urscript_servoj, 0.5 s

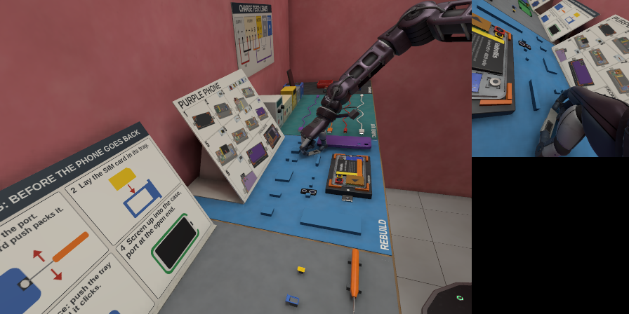R joints 79 113 -123 83 -33 18 119, 211 -609 804, 1 0 -100, 97 -25 1, 25, tips 13 13 91, 13 66 92, 5 36 61, -8 34 55, -18 33 50. Torso joints 637. Base. Camera 828 -134 1201, -49 -75 -45, -79 60 -12
servoj([1.3770, 1.9792, -2.1397, 1.4569, -0.5807, 0.3131, 2.0795])
rq_move(175)
set_thumb([0.013, 0.013, 0.091])
set_index([0.013, 0.066, 0.092])
set_middle([0.005, 0.036, 0.061])
set_ring([-0.008, 0.034, 0.055])
set_little([-0.018, 0.033, 0.050])
set_torso([0.637])
set_base([0.000, 0.000, 0.0000])

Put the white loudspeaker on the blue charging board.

servoj([1.2794, 2.0016, -2.0360, 1.4943, -0.5984, 0.3238, 2.1210])
rq_move(222)
set_thumb([0.013, 0.018, 0.090])
set_index([0.014, 0.061, 0.090])
set_middle([0.005, 0.036, 0.056])
set_ring([-0.008, 0.034, 0.051])
set_little([-0.017, 0.033, 0.047])
